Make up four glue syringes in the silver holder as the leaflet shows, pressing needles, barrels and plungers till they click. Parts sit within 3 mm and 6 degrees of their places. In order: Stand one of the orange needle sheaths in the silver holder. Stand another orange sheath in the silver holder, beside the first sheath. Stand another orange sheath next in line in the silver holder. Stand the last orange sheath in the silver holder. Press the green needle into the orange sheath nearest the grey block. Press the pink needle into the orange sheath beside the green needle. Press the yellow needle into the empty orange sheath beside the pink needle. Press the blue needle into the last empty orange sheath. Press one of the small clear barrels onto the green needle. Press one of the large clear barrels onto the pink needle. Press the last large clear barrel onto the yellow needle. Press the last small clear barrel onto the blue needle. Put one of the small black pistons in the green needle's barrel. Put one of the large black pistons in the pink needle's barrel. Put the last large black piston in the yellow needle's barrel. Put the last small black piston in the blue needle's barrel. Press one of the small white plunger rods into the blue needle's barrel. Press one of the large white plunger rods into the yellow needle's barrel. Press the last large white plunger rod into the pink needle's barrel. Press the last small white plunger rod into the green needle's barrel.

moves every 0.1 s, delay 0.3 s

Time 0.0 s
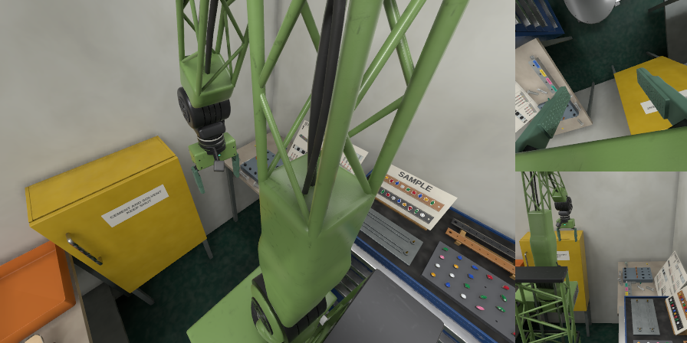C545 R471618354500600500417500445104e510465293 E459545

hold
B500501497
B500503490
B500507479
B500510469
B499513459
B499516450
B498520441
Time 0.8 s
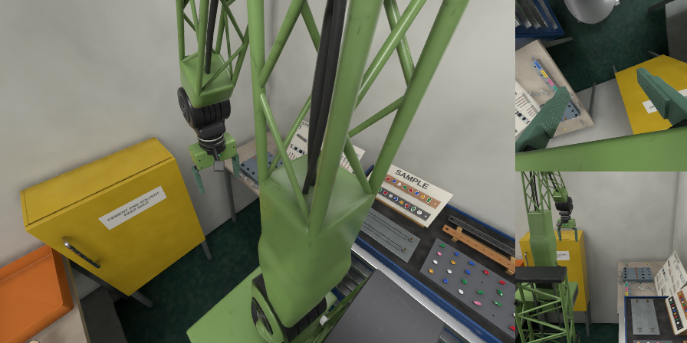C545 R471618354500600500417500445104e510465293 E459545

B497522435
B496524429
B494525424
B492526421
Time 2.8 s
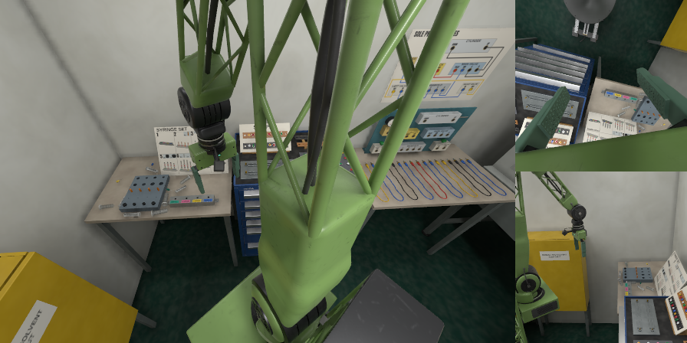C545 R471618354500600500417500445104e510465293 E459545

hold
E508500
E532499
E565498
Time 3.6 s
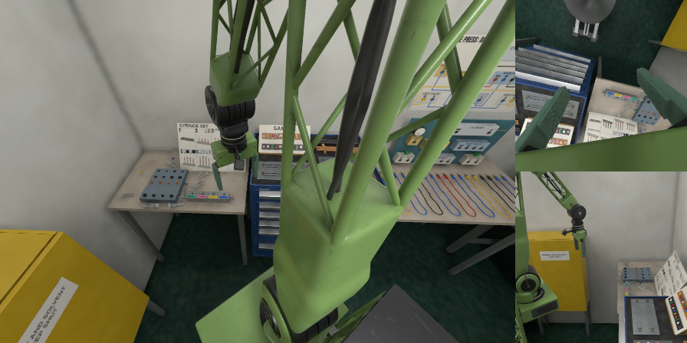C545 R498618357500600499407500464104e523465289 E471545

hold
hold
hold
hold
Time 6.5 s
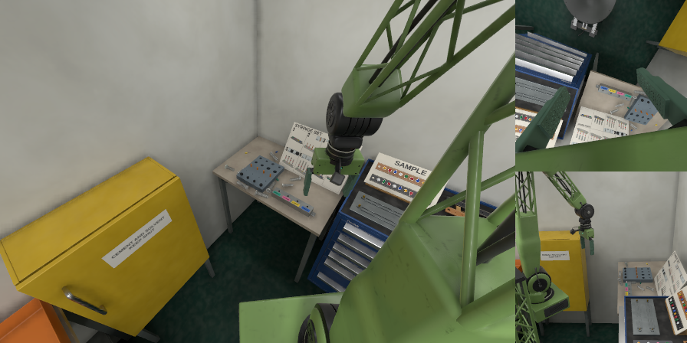C544 R548618347500600499400500504104e545465274 E495544

R500525500e500521505
R500522500e500521501
R500520500e500521499
R500521500e500521500
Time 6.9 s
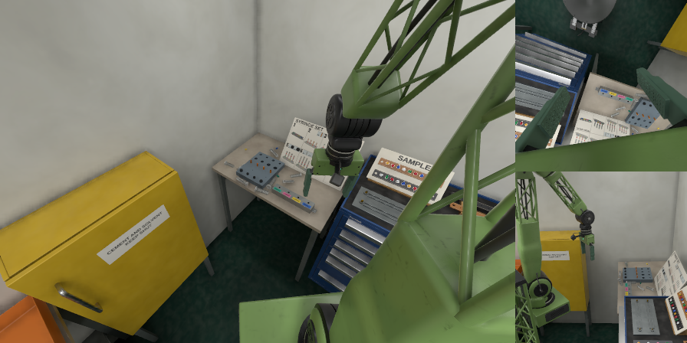C544 R548620347500600499400500504104e545465276 E495544

R500520500e500521499
R500520500e500521499
R500521500e500521500
R500520500e500521500
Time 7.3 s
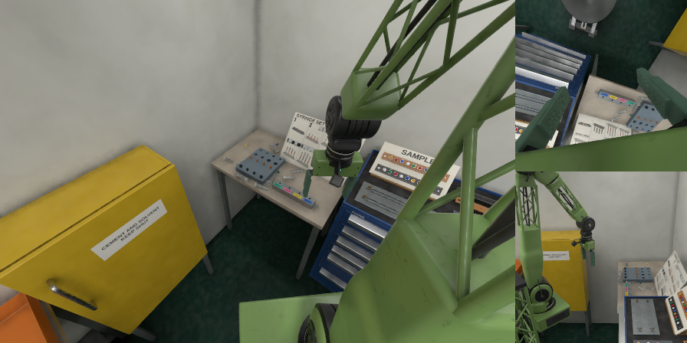C544 R548620347500600499400500504104e545467276 E495544

R500520500e500520500
R500521500e500520500
R500521500e500521500
R500519500e500521498
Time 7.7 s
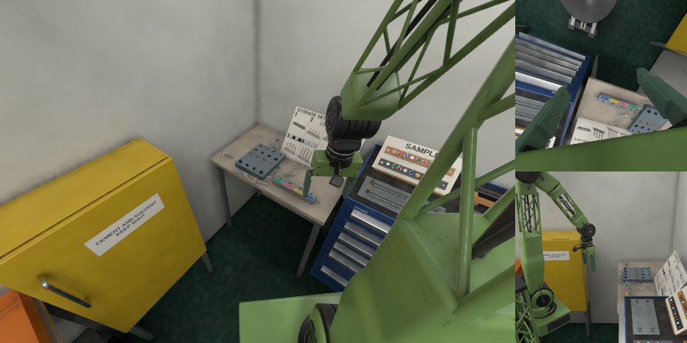C544 R548620347500600499400500504104e545466276 E495544

R500520500e500521500
R500521500e500521500
R500520500e500521499
R500519500e500521497
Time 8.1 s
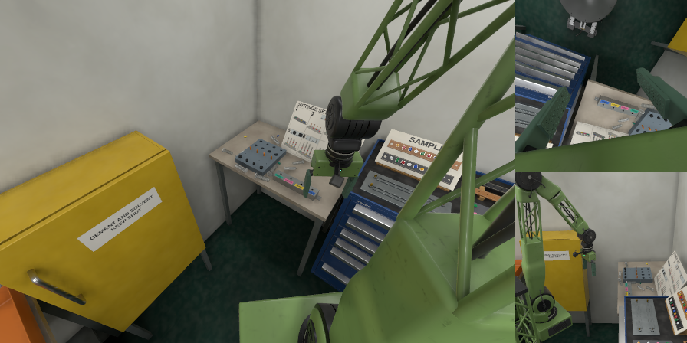C544 R548619347500600499400500504104e545466276 E495544

R500516500e500521494
R500511500e500516494
Re500507497
hold
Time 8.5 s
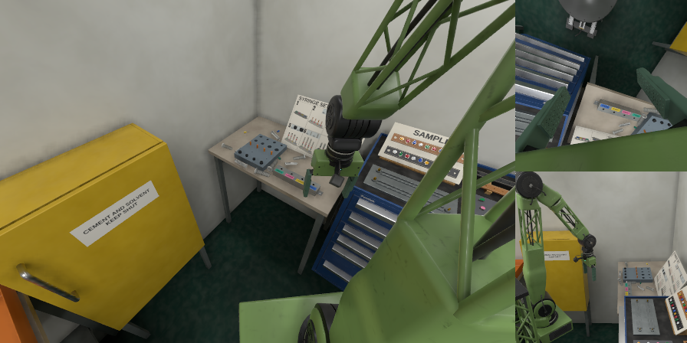C544 R548619347500600499400500504104e545465275 E495544

hold
hold
R500501500
R500501501
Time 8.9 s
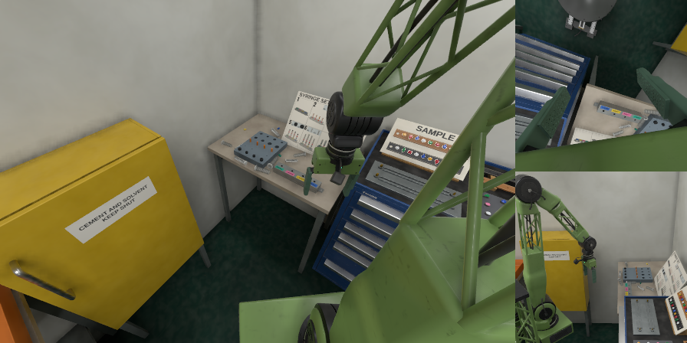C544 R548618347500600499400500504104e545465274 E495544

R499503506
R497506514500500500460
R493512527500501500460
R490517540500501500460
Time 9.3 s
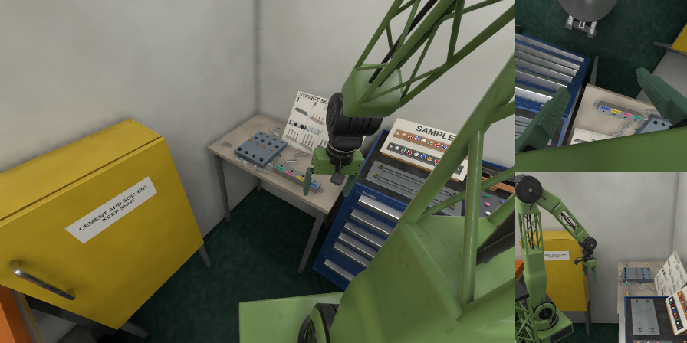C544 R548619349500600499400500504103e545465276 E495544

R489520549500501500460
R488521551500501500460
R488521552501501500466
R488522553501501500500
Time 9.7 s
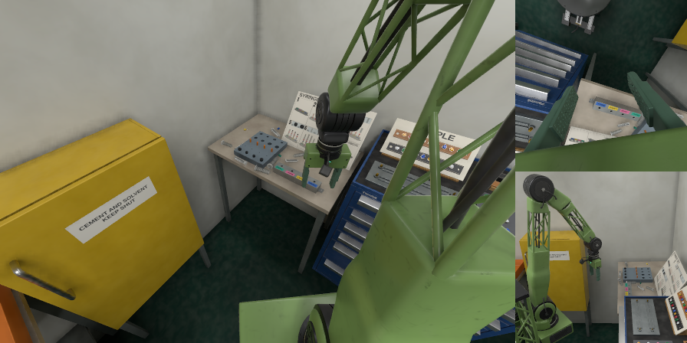C544 R545625363500600499400500505061e544468296 E495544

R488522553
R487521553501501501500
R487521553501502501500
R488521552
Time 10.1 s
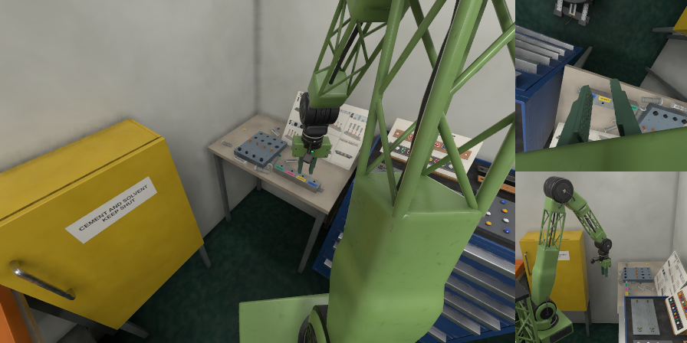C544 R540634386500600499400501506027e542475322 E495544

R488522553501501500500
R488521553501501500500
R488521553501501500500
R488521552501501500500
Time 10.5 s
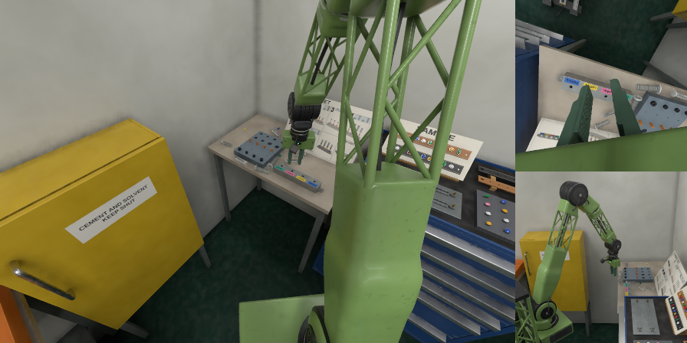C544 R534644411500600499400500509027e539484343 E495544

R488521552501501500500
R488521553501501500500
R488522553501502500500
R488521552
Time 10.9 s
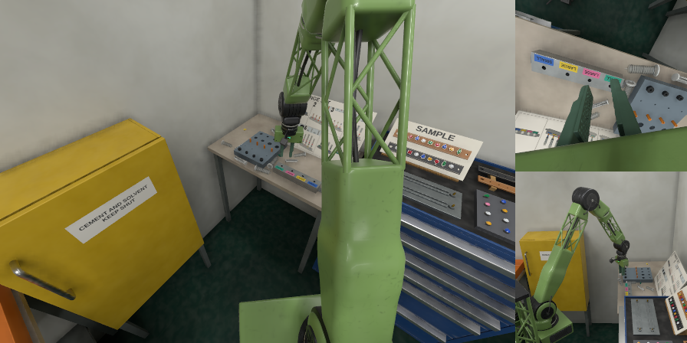C544 R529653433500600499401500510027e535496362 E495544

R488521552
R488521552501501500500
R488521550
R489520545501501501500
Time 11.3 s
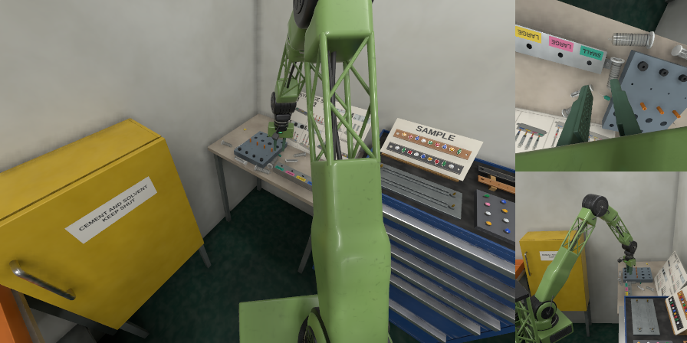C544 R524662456500600499401500512027e532510379 E495544

R493516533501501501500
R496513519
R498509508
R499506503
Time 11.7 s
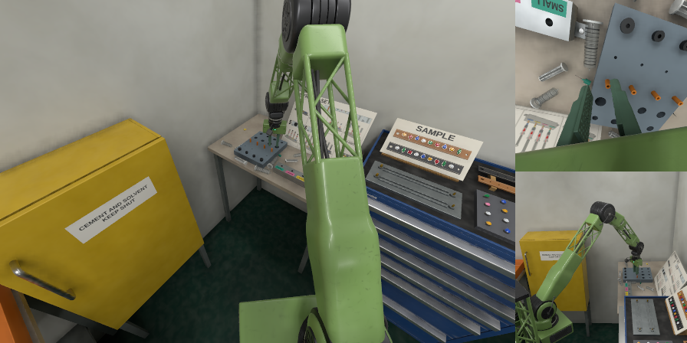C544 R520670471500600499401500514027e529523392 E495544

hold
hold
R500505500500500500492
R500510500
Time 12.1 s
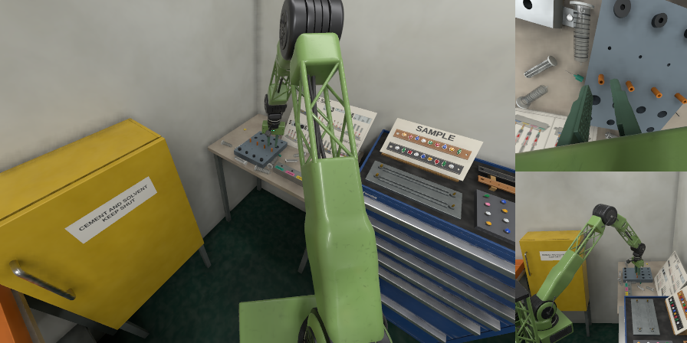C544 R519673474500600500401500514027e529526394 E495544

R500515500
R500515499500500499500
R500514500
R499511500
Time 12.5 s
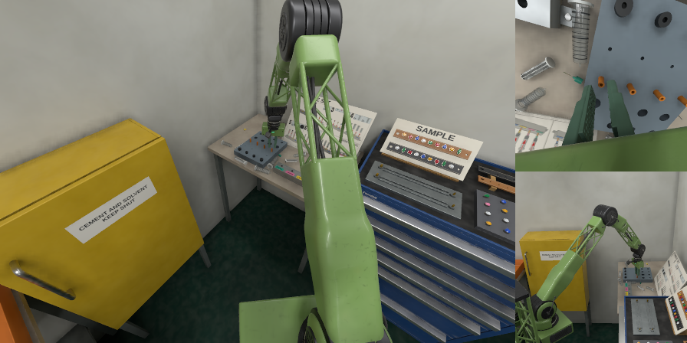C544 R519676474500600500401500514019e529528396 E495544

R500508500
R500505500
hold
hold
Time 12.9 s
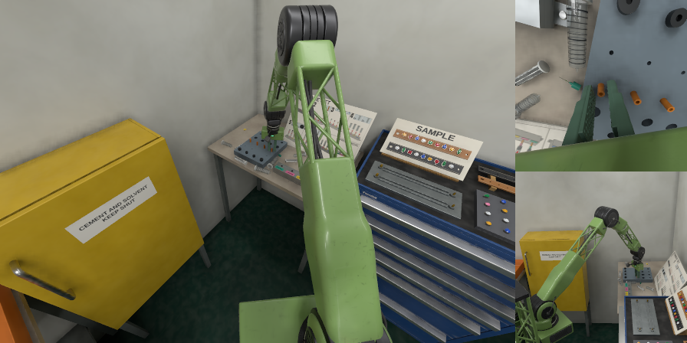C544 R519681473500600500401500514019e528530398 E495544

R500500500500500500481
hold
hold
hold
hold
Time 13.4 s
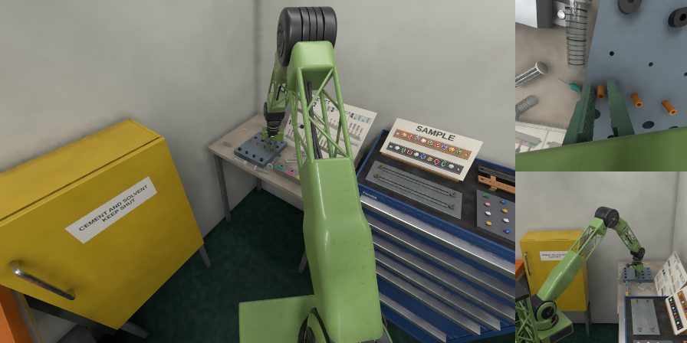C544 R519682473500600500401500514010e528531399 E495544

hold
hold
hold
R500495500
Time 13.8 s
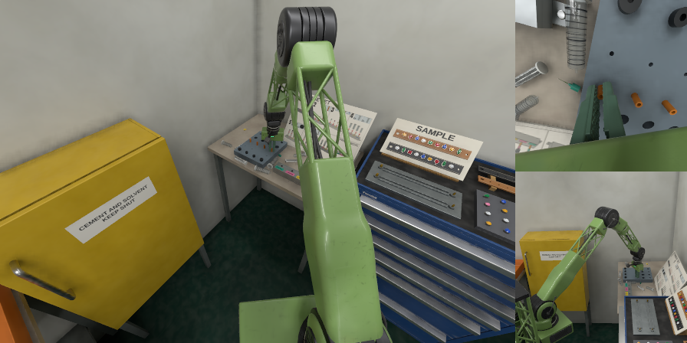C544 R519682473500600500401500514008e528531399 E495544

R500489500
R500481500
R500478499
R502480495
R504484489
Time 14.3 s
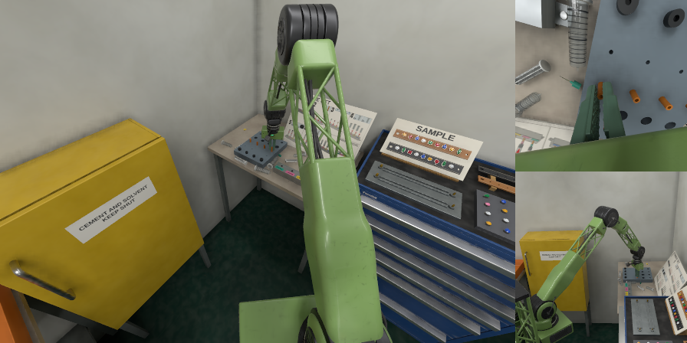C544 R519676473500600500401500514008e528528396 E495544

R509489476
R514490463
R517491455
R517493453
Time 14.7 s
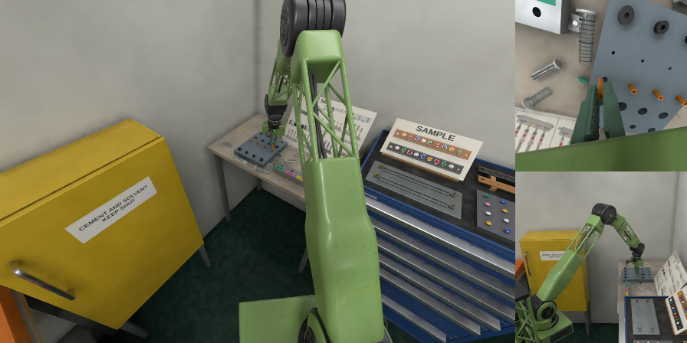C544 R522670466500600500401500514008e530521391 E495544

R516495456
R514497464499499500500
R509501477
R504505489
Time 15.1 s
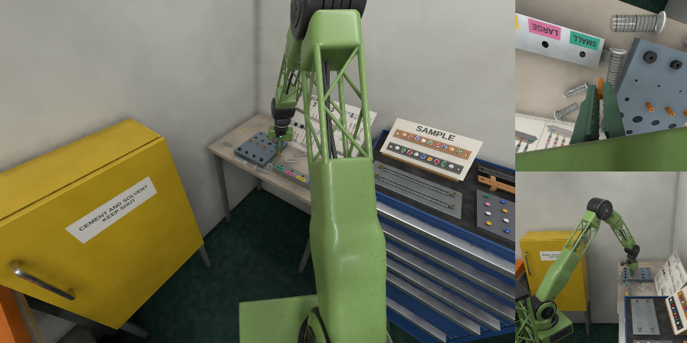C544 R529667447500600501401500514008e534511381 E495544

R501506496
R500504499
R500502500
hold
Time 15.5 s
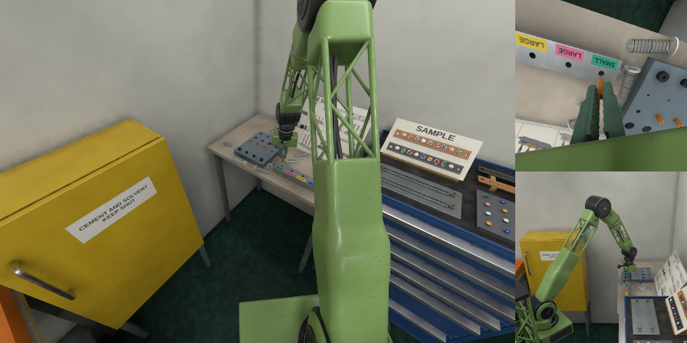C544 R531669442500600500401500513008e535509379 E495544

hold
hold
R499506500
R499511500
R499513501
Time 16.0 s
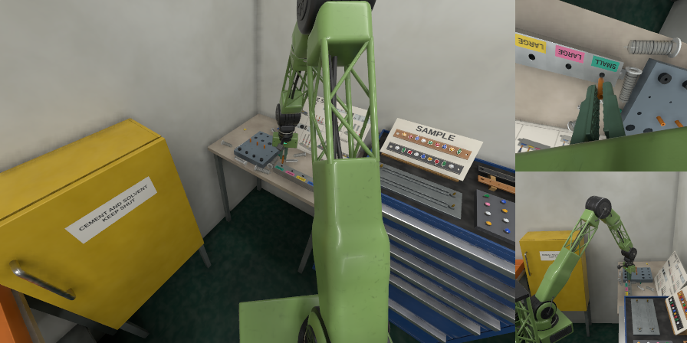C544 R531669442500600500401500513008e535509379 E495544

R500511500
R500512500
R500514500
R500515500
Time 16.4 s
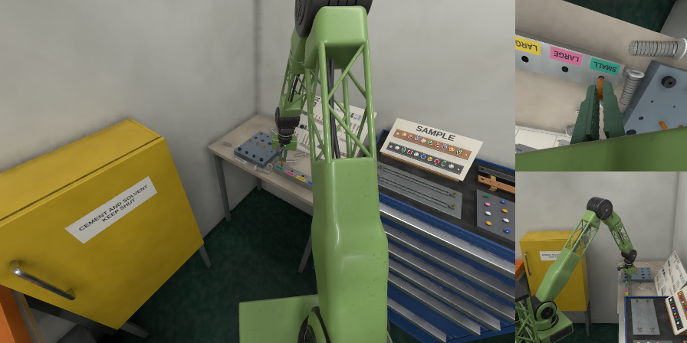C544 R530674443500600500401500513008e535512382 E495544

R500514500
R500508500
R500503500
hold
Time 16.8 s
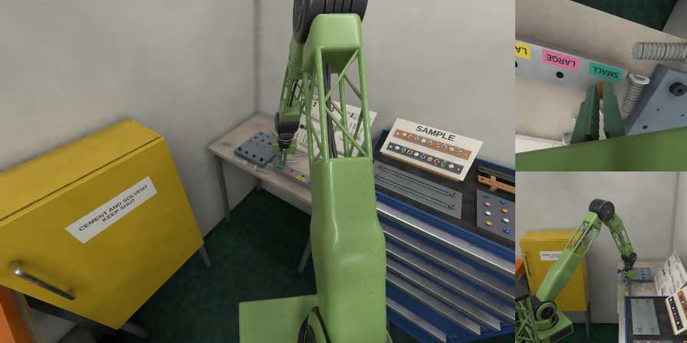C544 R530680443500600500401500513008e535516386 E495544

hold
R500500500500500500510
R500500500500500500509
hold
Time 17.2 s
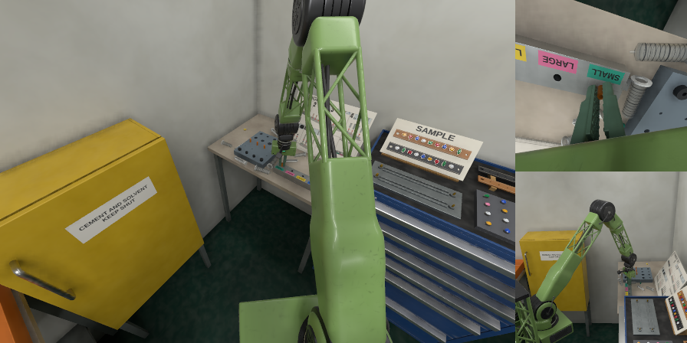C544 R530681443500600500401500513008e535516386 E495544

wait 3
R500494500
R499488501
R497483505500502500500
R493482512500505500511
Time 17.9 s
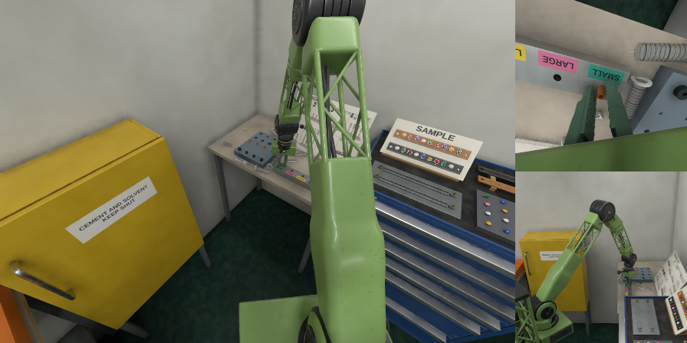C544 R530680442500600500401500513017e535516386 E495544

R487486524500510500500
R481491535500514500500
R477495543500517500500
R476495545500518500500
